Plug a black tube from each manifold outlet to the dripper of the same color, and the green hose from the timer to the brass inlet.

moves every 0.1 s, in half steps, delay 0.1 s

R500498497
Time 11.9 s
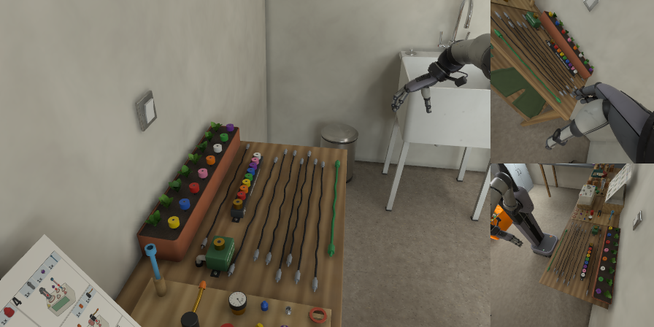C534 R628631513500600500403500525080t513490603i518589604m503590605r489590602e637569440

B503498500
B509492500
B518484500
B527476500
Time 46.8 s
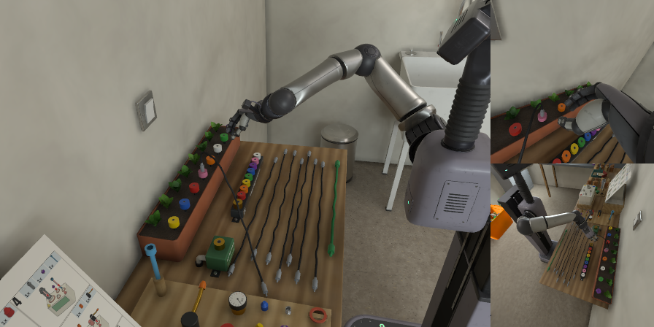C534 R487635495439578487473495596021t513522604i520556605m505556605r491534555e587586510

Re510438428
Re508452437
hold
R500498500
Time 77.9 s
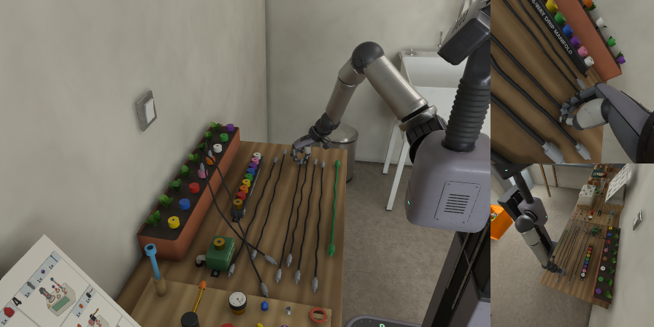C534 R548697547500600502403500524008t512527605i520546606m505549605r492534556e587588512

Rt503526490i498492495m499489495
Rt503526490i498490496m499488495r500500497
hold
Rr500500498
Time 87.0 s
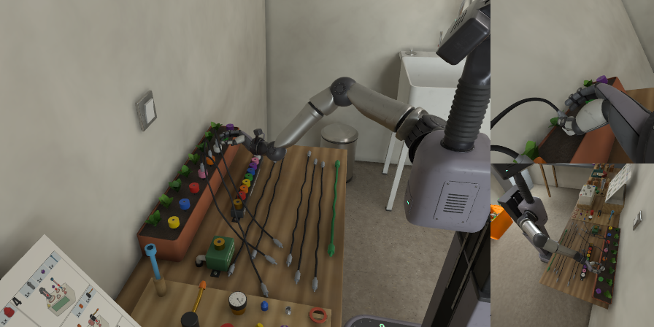C534 R479663540400506492492494600022t513522605i520556605m505557605r492534555e578613520

R595442522534470487500
R593452530542464481500
R586464534547460477500
R578474537547460474500e592460524
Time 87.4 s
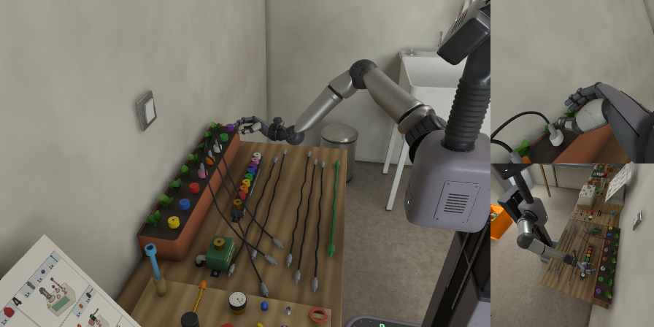C534 R494655544405519477473475593022t513522605i520556605m505556605r492534555e595604527

R569480537547460469500e582464516
R565484538547462465500e570466507
R562486540545464463500e558466500
R562490540546466460500e540462490
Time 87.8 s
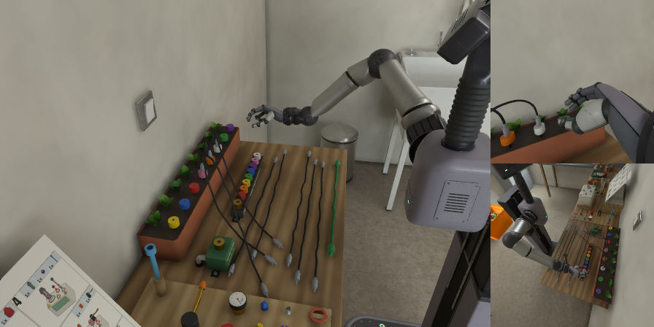C534 R506653550417544465447460575022t513522605i520556605m505556605r492534555e607598529

R559492539545466459500e517456478
R558496538545468454500
R558500538544470453500
R557506536543474451500
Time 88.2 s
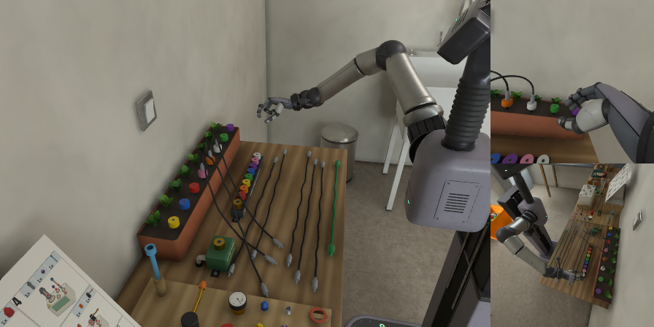C534 R516654557438571466425460553022t513522605i520556605m505556605r492534555e608590524

R554516535542476449500
R553530533541478447500
R552548532539482448500
R548574529537486449500
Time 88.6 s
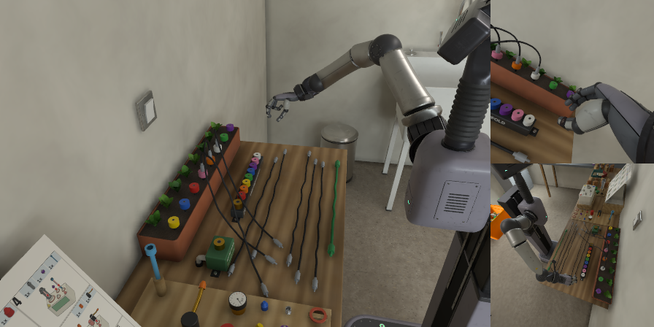C534 R526659563466591479410474534022t513522605i520556605m505556605r492534555e599585517

R544596527535488453500e449524493
R537610522531490458500e453536503
R531608516525494464500e459540509
R523590512518496472500e467538508
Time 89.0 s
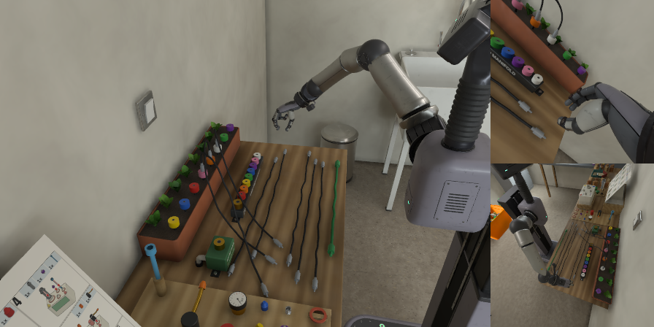C534 R534676568491599494404493526022t513522605i520556605m505556605r492534555e591590516

R519568507514498480500
R512540504
R505518501504500495500
hold
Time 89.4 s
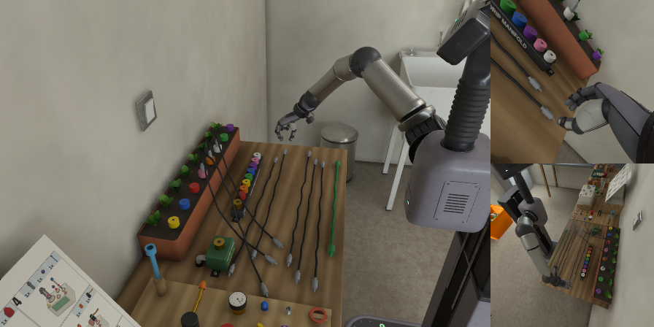C534 R536685570500600500403500525022t513522605i520556605m505556605r492534555e588594517

hold
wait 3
R499506491500496500500
R495516484500492500500
R494532478497488499500
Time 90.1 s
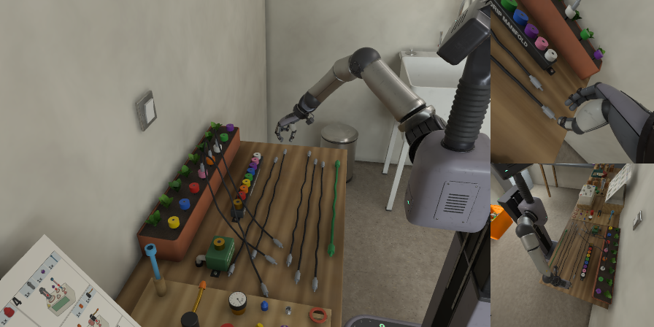C534 R536686569500600500403500523022t513522605i520556605m505556605r492534555e588594518

R492540475497486499500
R494544478
R495542484500492500500
R498534492
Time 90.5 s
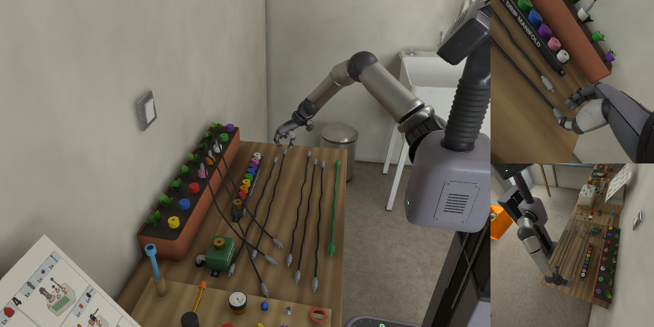C534 R535693566500600499401500517022t513522605i520556605m505556605r492534555e587598520

R500524496
R501514497
hold
hold
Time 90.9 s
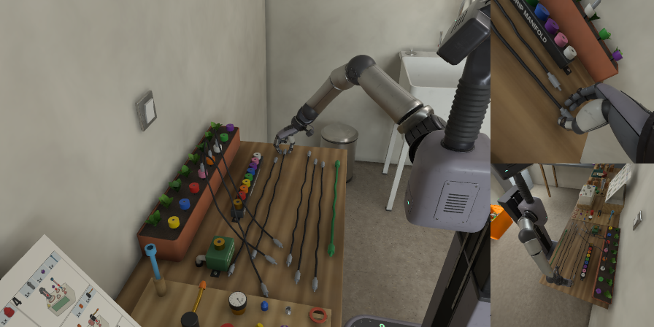C534 R535697565500600499401500516022t513522605i520556605m505556605r492534555e587600521

hold
Rt500505500i500496500m500496500
Rt500506500i500495500m500495500
Ri500495500m500495500
Rt500505500i500495500m500495500
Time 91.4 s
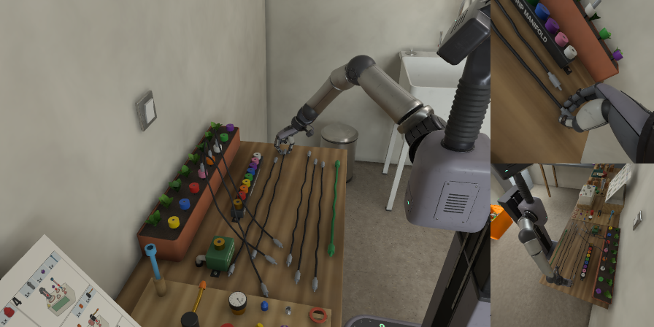C534 R535697565500600499401500516012t513527605i520552605m505552605r492534555e587601521

Rt500505500i500495500m500495500
Rt500503500i500494500m500499500
Rt500502499i500497499m500499499
Rt501511497i499495498m500494498
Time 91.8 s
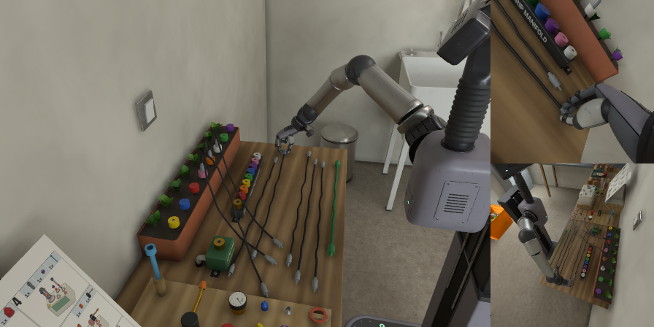C534 R535697565500600499401500516008t513528605i520547606m505550606r492534555e587600521

Rt502519493i498492496m499490496r500500498
Rt502524490i498489496m499488495
Rr500500497
hold
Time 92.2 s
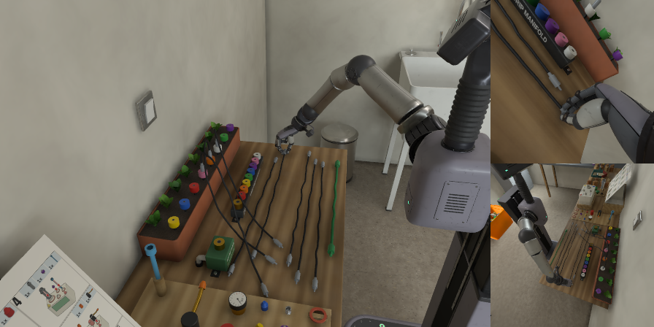C534 R535697565500600499401500516004t513530605i520547605m505549606r492534553e587600521

Rr500500498
Rr500500498
R501496497t502517494i498492497m500491496r500500498
R504478495501502497500t501512496i499495498m500494497r500501498
R511454491499506494500t500509498i499496499m500495498r500501499e497464476
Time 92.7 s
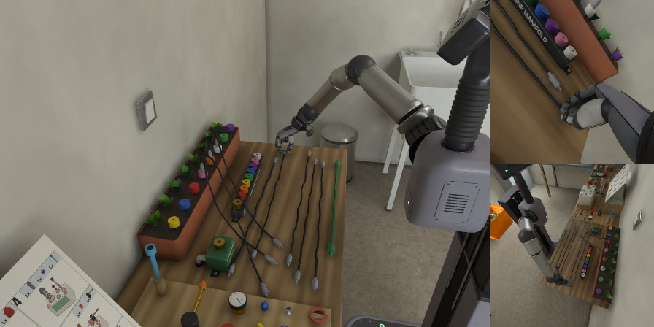C534 R535697565500600499401500516005t513530605i520547606m505549606r492534550e587600521

R522422482490510492500e498440459
R537402473479514492500r500500502e503430451
R553404463462514495500t501512496i499495498m500494497e516440465
R564422459447512502500t501513496i499494498m500493497r500500501
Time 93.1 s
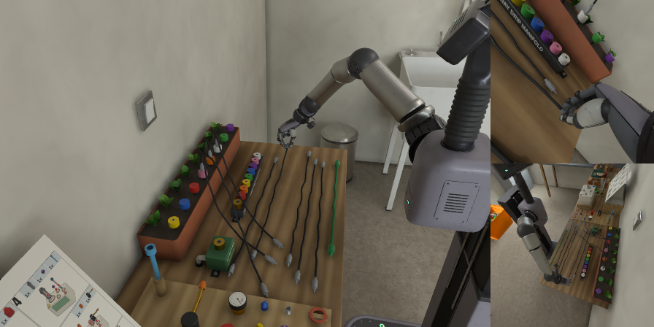C534 R539685562504600492402506521006t513529605i520547606m505549606r492535550e588590514

R570444458437510508500t501514495m500492497
R570460458433510513500t501515495i498493498r500500499
R569470460432510515500t501516494i498493497m499491496
R569474463432510515500t500510497i499495498m499494497
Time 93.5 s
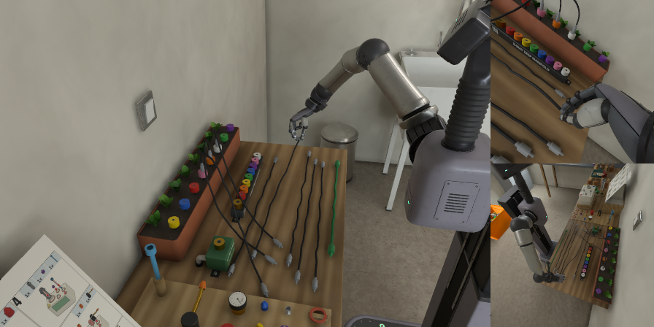C534 R550675554498591459404509525004t513530605i520546606m506549606r492535550e595587517

R568476470431510518500m499497499e561524547
R568476480431512518500t501505498r500500501e563532551
R565476496434512521500t501506498i499497499m500498499e567544553
R562476514436514522500t501507498m500497499r500501500e565556554
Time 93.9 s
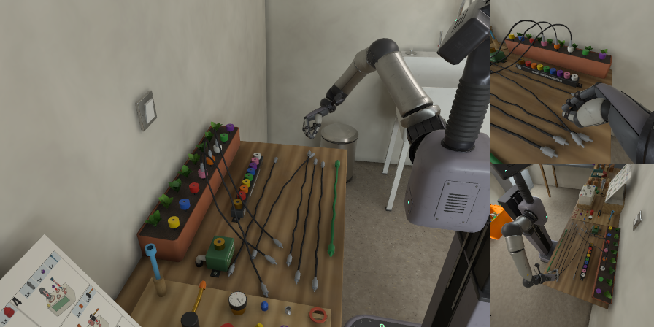C534 R561670549486568428404509528000t513537603i520543605m505544604r492534551e606591524

R555474544439516527500t501508497i499496498m500497498e566574556
R544474569444522531500t501509496i499495498m500496498r500500499e566588556
R510474578454532532500t501506498i499496499m500497499r500500498e557582545
R470474570465542531500t500499500i500499500m500500501
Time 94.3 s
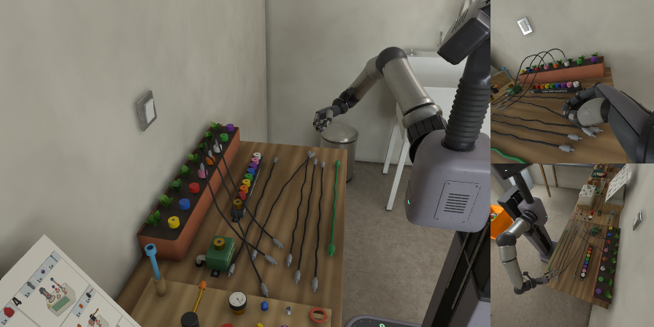C534 R568665556469536412406504535000t513538603i520544605m505543604r492535550e616604533

R422474545480548524500r500500499
R388476519490552518500t500501500r500500501
R366480499498554513500e491472489
R356482489503554510500e490470487
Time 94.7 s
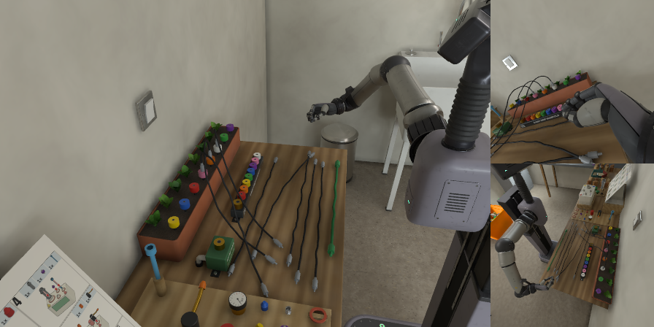C534 R555661564442519421419497558000t513536604i520544605m505544605r492535549e617605534

R351484482504554507500m500499499r500500501
R362486481503550505500i499498499
R405490483504534502500
R451496488502518499500
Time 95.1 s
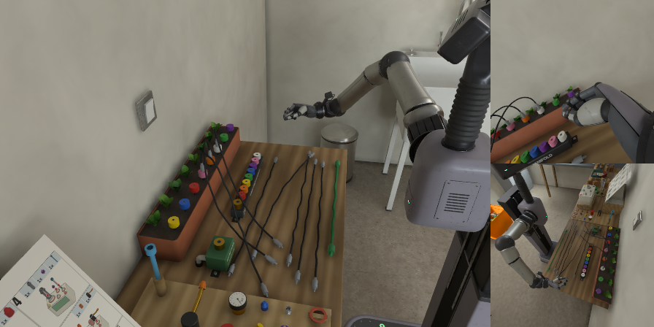C534 R531658563421516441440493580000t513536604i520544605m505544605r492535550e615602533

hold
hold
hold
R510502497509498495500
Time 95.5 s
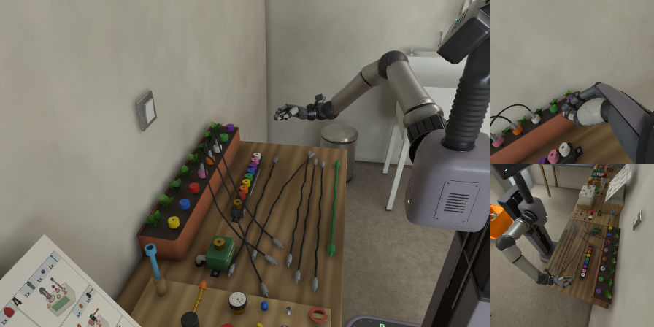C534 R527658563418517445444493582000t513536604i520544605m505544605r492535550e615602532

R520508498518494487500t500499500i500501500m500502500r500499501
R533516496530490477500t500492501i501507501m500508501r500499503
R542520496539488467500t500487501i501511501m500511501r500499504
R548524494544486461500t500488500i500510500m500510500r500499504
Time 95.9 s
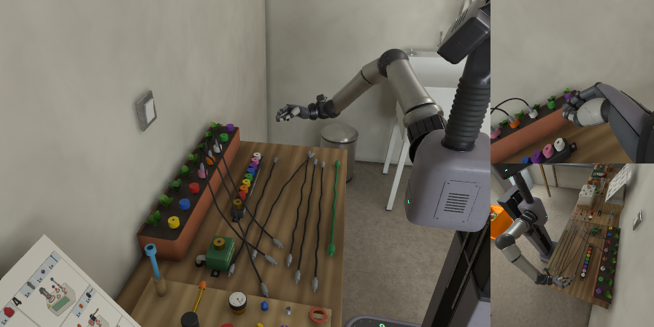C534 R531660562422530445440489579003t513532604i520548605m505548605r492534552e614598530

R550526493547486458500m500506500
R551528492549486457500t500497500r500500501
R551528492548486455500e478454464
R551530492546488453500i500501500
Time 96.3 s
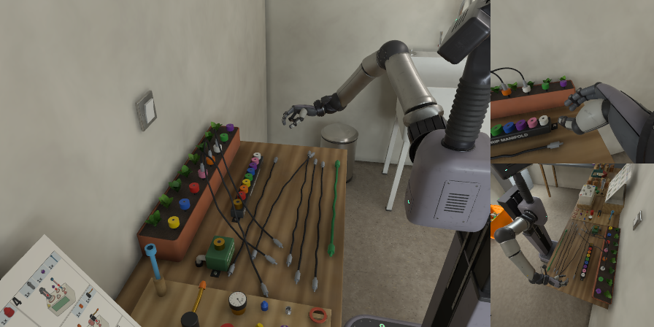C534 R540666562437561452431484571020t513523604i520555605m505556605r492533555e610589524

R550530491545488454500
R550532491544490453500
R550534491544490453500
R550538491544492450500
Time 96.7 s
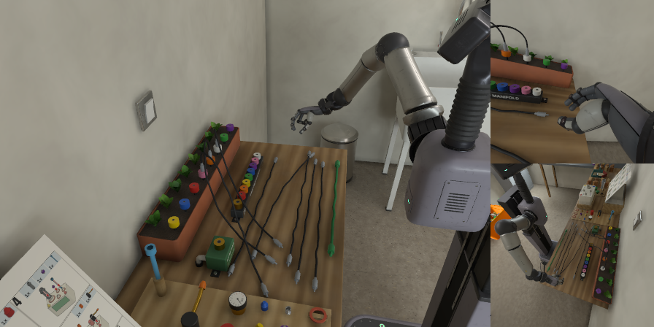C534 R549672561459585468423487562021t513523605i520556605m505556605r492534555e605583517

R548542490543492451500e468478463
R543546490539494453500e473486472
R539544491533496459500e474494481
R531538493527498467500
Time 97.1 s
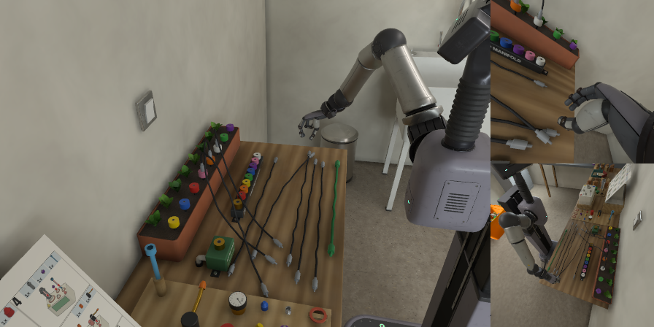C534 R557680561486598489418495557021t513523605i520556605m505556605r492534555e601580512

R524530493520500476500
R515520493512500486500
hold
R503502498
